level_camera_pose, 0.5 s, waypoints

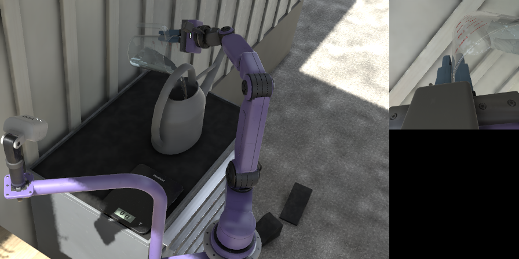R 9 975 1415, -84 35 40, 0 76 -65, 8. Camera 1312, 7 69 72, 99 -11 0
R502744604416535540500576435008

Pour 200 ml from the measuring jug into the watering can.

R503743603414531541497577436000
